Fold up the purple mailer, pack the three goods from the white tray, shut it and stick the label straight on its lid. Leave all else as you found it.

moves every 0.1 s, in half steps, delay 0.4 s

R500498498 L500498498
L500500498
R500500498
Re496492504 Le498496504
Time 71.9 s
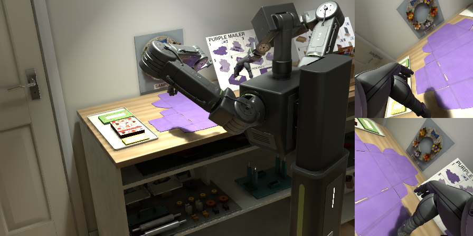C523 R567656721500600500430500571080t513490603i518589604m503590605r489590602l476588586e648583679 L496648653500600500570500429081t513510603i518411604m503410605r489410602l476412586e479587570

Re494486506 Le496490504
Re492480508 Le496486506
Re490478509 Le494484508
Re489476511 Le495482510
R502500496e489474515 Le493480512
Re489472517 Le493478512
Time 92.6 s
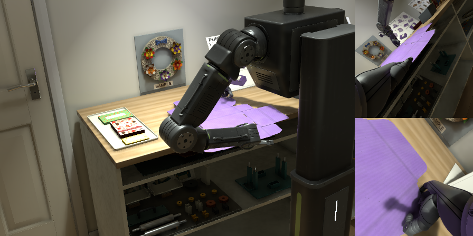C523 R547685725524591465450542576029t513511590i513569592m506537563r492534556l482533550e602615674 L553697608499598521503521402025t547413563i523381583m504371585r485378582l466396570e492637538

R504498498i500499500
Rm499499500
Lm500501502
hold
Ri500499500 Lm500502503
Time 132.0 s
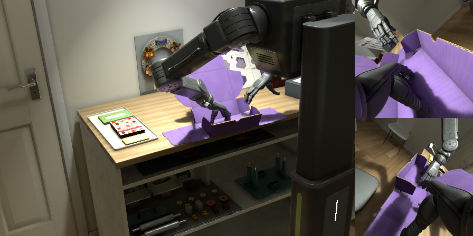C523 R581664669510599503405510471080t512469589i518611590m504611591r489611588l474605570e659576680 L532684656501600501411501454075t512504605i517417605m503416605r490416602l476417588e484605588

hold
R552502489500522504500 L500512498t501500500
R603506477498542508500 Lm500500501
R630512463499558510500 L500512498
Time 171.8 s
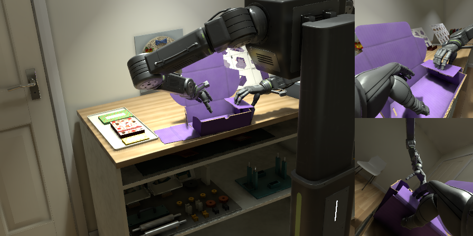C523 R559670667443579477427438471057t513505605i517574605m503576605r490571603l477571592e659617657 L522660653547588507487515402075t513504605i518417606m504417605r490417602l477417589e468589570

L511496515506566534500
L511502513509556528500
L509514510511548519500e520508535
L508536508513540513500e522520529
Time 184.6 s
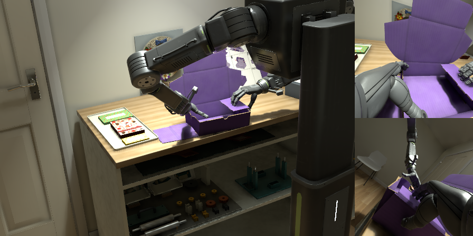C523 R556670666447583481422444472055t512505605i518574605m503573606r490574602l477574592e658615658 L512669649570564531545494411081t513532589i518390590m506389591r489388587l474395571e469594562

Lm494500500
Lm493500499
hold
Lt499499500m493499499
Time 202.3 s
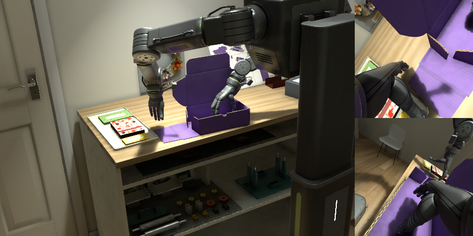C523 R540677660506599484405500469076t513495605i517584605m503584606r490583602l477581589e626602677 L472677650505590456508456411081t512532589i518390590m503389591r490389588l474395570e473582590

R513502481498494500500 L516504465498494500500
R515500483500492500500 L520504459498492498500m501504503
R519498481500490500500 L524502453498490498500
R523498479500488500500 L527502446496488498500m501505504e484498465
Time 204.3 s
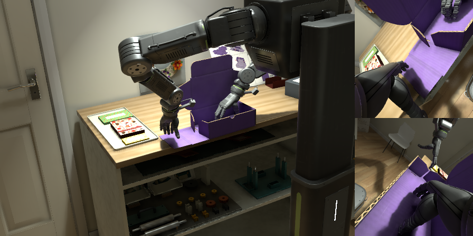C523 R542683659501600499409500459076t513495605i518583605m503584606r490583602l477582589e627604676 L488679611504598479524479405081t512532589i518390589m504390591r490389588l474395570e465582544

L527588475534490506500
L515578515522480505500
Rt499501499 L502564540512476503500
L489542555506480502500
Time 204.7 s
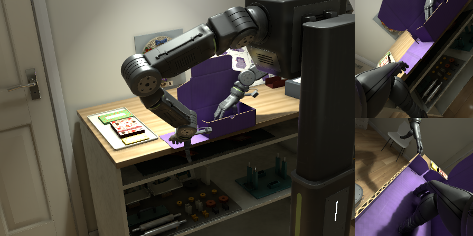C523 R542684660499600499409498459075t513495605i518583605m504583605r490583602l477583589e627605676 L496688591495599511525512404081t512532589i518390589m504390591r490389588l474395570e471591530

L479522557
Rt499502500m499501502 L482508539
R504510500502500496500
Rm498501502
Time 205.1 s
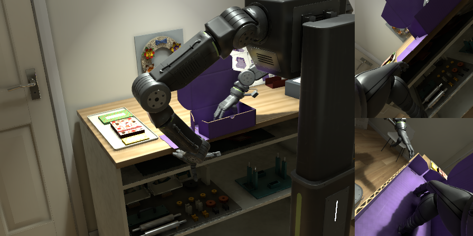C523 R542684660499600499409498459076t513494604i518583605m504583604r490583602l477583589e627605676 L497701593491597524535525410081t512532589i518390589m504390591r490389588l474395570e477604536

Rt499502501 L500498502
Rt499502501
hold
hold
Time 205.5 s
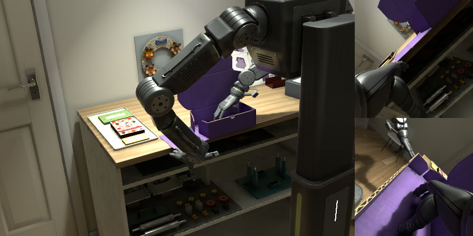C523 R542684660498600500409498459075t513495604i518583605m504583605r490583602l477583589e627605676 L495703599490597524538526411081t512532589i518390589m504390591r490389588l474395570e477605538

hold
L500502502m499499499
Rm498501502
hold
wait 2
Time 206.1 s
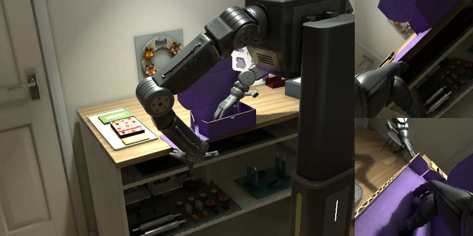C523 R542684660498600500409498459075t512496604i518583605m504583605r490583602l477583589e627605676 L495703599490597524538526411081t512532589i518390589m504390591r490389588l474395570e477605539

Rt500501500 Le507504484
Le516508465
Lm501500500e526514453
Rt500500501 Le529514448
L498498498500498500500e533516448
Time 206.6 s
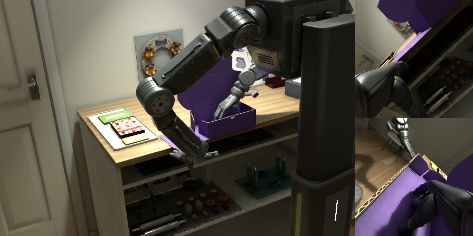C523 R542684660498600500409498459074t512496605i518583605m503583605r490583602l477583589e627605676 L495703600490597524538526411081t512532589i518390589m503389590r490389588l474395570e477606538

Le535516450
Rm498502501 Le540518452
L500500500e544520454
Le548520455
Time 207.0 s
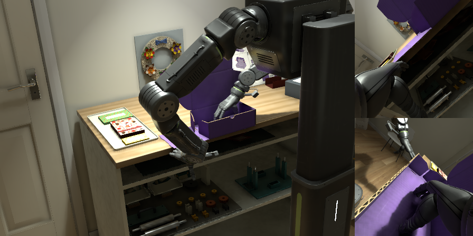C523 R542684660498600500409498459075t512495605i518583605m503583606r490583602l477583589e627605676 L495703600490597524538526411081t512532589i518390589m504389590r490389588l474395570e482608530

Le542518464
Rt500500499
hold
hold
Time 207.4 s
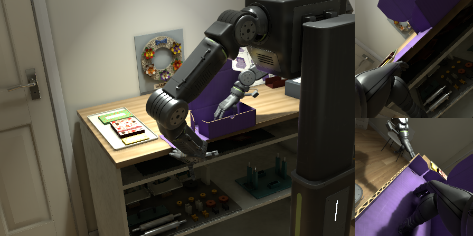C523 R542684660498600500409498459075t512496605i518583605m503583606r490583602l477583589e627605676 L495703600490597524538526411081t512532589i518390589m504389590r490389588l474395570e489611522

Rm499502500
hold
Rt501500500
Lm499500501e510504493
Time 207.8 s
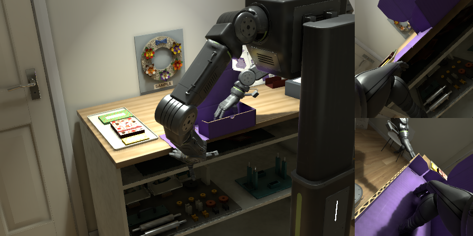C523 R542684660498600500409498459075t512496604i518583605m503583605r490583602l477583589e627605676 L495703600490597524538526411081t512532589i518390589m504389590r490389588l474395570e492613519

Le533514478
Rm498502502 Le558522467
Le576528462
Le584530464
Rt500500501 Lm501500499e585530472
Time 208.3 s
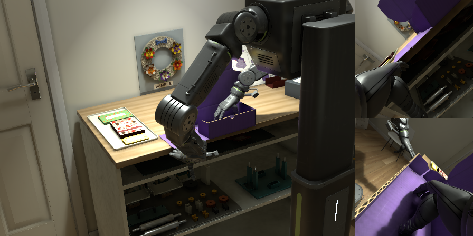C523 R542684660499600500409499459075t513495604i518583605m504583604r490583602l477583589e627605676 L495703600490597524538526411081t512532589i518390589m503389591r490389588l474395570e494613518

Le579528480
Le571524486
Le564522493
R502512502 L498500500e554518495
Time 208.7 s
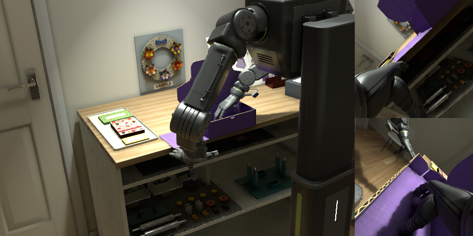C523 R542684660498600500409498459075t513495604i518583605m503584605r490583602l477583589e627605676 L495703600490597524538526411081t512532589i518390589m503389591r490389588l474395570e507618512

Le546516500
Le540512500
Rt501500499 Le536512502
Rm499502501 Le534510502
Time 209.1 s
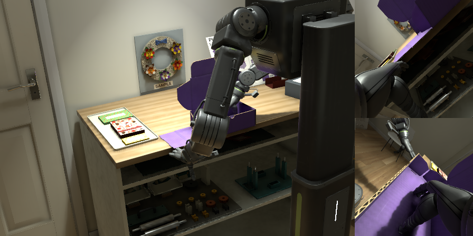C523 R542684660498600500409498459075t513495605i518583605m503583605r490583602l477583589e627605676 L495703600490597524538526411081t512532589i518390589m504389590r490389588l474395570e518622510

Le532510504
Le530508504
Le528508505
L498490502500502500500t500496504i500504504m500505504r500504504l501504505
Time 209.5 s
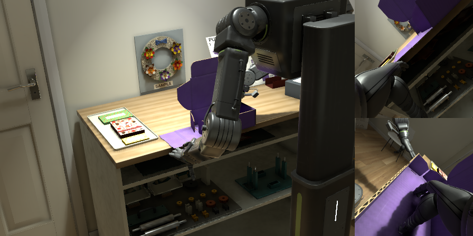C523 R542684660498600500409498459075t513495605i518583605m503583605r490583602l477583589e627605676 L495703600490597524538526411081t512532589i518390589m504389590r490389588l474395570e524624510

Rt500501500 L492470504498506500500t500490508i500510508m500510508r500510508l502509509e493492490
L488448509498510500500t500489508i500512509m500512509r500512509l502511510
L486436509496514500500t500491506i500513509m500512508r500513509l501510509
Rt499500501 L484434509496520498500i500512507m499512507r500512507l500510508
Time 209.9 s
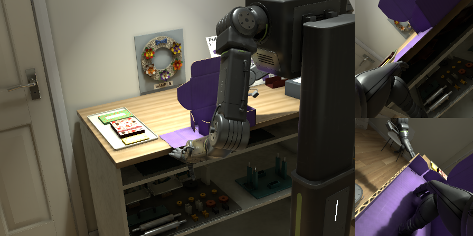C523 R542684660498600500409498459075t513495604i518583605m504584605r490583602l477583589e627605676 L495703600490597524538526411081t512531589i518390590m504389591r490389588l474395570e529625511

L481434513494528498500t500496502i500512506m499511505r500512505l500510507
L481432519494536498500t500495503i500513504m499511503r500513503l501510506
L483428519492540496500t500494503i500510502m500510500r500511501l501508504
L489426519490540497500t500492504i500508501m500505500r500511500
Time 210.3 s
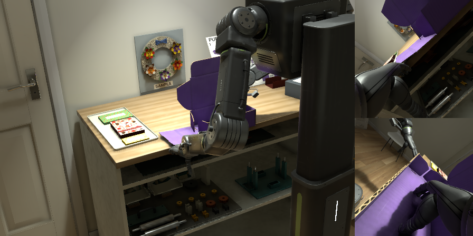C523 R542684660498600500409498459075t513495604i518583605m503584605r490583602l477583589e627605676 L493694601491597523533525409081t512520598i518404600m504404601r490403598l476407582e522621507

Rm501500501 L495424520488542499500t500492503i500506500m500504500r500504500
L503426524488542499500t500488502m500502500r500504500l500501501
Rt499499499 L509430526492544498500t500490501i500503500l500502501
L511436527494544500500r500501500
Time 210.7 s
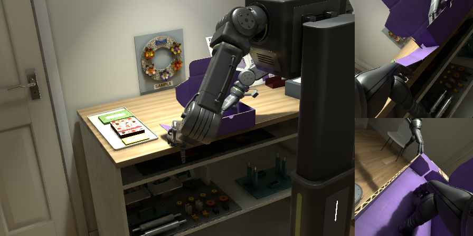C523 R542684660498600500409498459075t513496605i518583605m501584605r490583602l477583589e627605676 L490683603497598521514521403081t512514602i518419605m504420605r490418602l477418589e499608507

Rm503500502 L511442527498546500500t500495500l500502501
Rm503499502 L514448531500548500500
Rm504499502 L516454535502548500500m499495500r500499500
Rt498499500 L522460537502550498500m499495500
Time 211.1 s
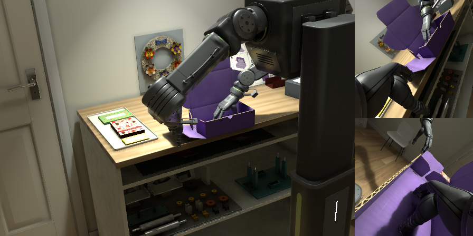C523 R541684660498600500408499460075t513496605i518583605m500584605r489583602l477583589e627605676 L491671607502599515489515402063t512501604i518424605m504428605r490424602l477421590e480592515

Rm505498502 L526464541504550498500m498495500r500497499
Rm505497501 L528468543506550496500r501496499
Rm505496501 L528472545508548496500r501495499
L530480542508548494500m499500500
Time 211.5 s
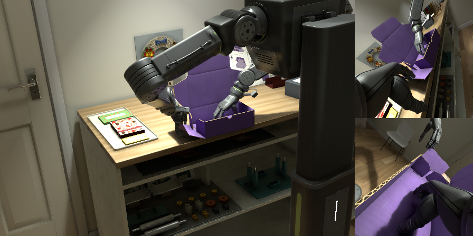C523 R541684660498600500408498460076t513496604i518583605m500585605r489583602l477583589e627605676 L493663612505599513462514408060t512498604i518424605m504426605r489426602l477422591e473586523

Rt500499500m503496501 L530486540508544494500m501502500r500500501
Rm502495502 L530488538508542492500
L530490534508536492500
L532492534508532492500m500501500
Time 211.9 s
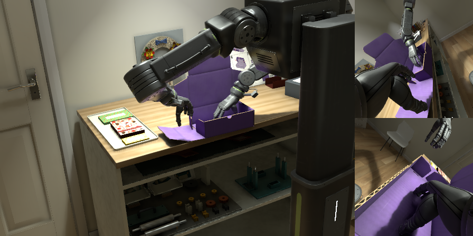C523 R541684660498600500408498460076t512495604i518583605m504585605r490583602l477583589e627605676 L498658619511598514438518424062t512498604i518424605m503421605r490423601l477422591e473593529

Rt501500499m501495501 L538494534506526492500
Rm500495501 L540496536506522494500
Rm500494501 L540500532504516494500
Rt501500500 L536504530502510496500
